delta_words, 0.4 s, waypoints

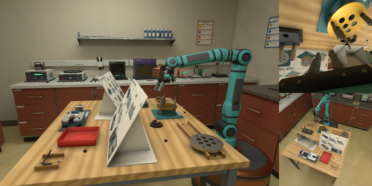R 131 254 1176, -47 79 -40, 61 -4 -79, 29. Base. Camera 1262, 0 23 97, 100 0 0

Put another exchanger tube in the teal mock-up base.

R left 53 down 3 away 39 tipaway 6 cw 30 tipleft 3 open 4 B500500500
